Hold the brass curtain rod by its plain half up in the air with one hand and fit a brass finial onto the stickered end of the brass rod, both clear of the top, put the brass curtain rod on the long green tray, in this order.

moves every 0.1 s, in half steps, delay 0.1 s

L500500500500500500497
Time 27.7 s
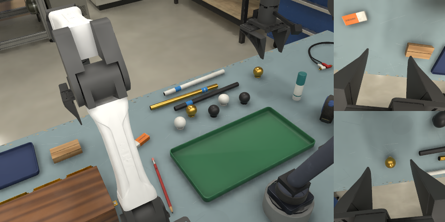C539 R576626467500600498411499454075 L445626399501600500411501454075

R500500502502502500500 L508500512502510500500
R499502506506506501497 L520502529506524499497
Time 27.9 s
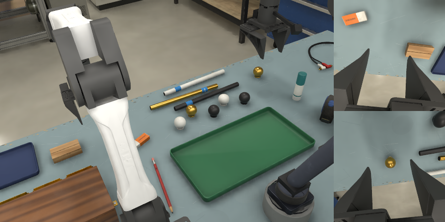C539 R576626467500600499411499454075 L445626399501600500411501454072

R498506510510510502500 L532504542509536498500
R496508509512512503500 L540504552511542498497
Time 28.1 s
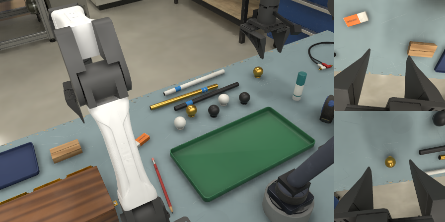C539 R576626467500600500410500456072 L447626401501600501408501462069

R496508509512512503500 L544506552509544498500
R496508511512512503497 L542506552509544498497
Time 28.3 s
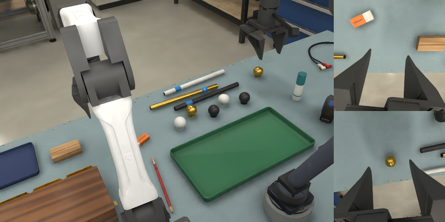C539 R575627468499600502409500458072 L450626405502600504404503472066

R495508513512512503500 L542506552509544498500
R497510514512512503500 L542506552511544498497
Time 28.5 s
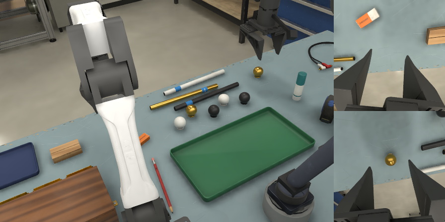C539 R575628469498600505408501461069 L454627409503600506401504485063

R496508511510512502500 L544506552511544498500
R496508509510512502497 L546504553511544498497
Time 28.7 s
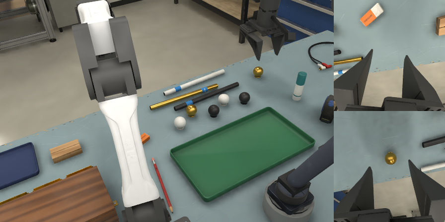C539 R574630470498600508407501464069 L457627412504600508400504497060

R496506509512512503500 L544506552509544498500
R496508509512510503500 L544508551509544498497
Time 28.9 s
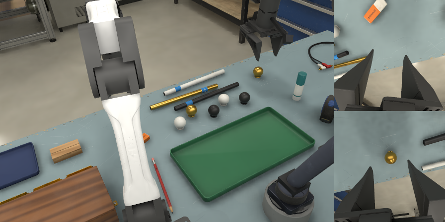C539 R574631471498599510405501467066 L461627416506599510401505510057

R496508509512512503500 L542512550509544498500
R494510507512510503497 L543512548511544498497
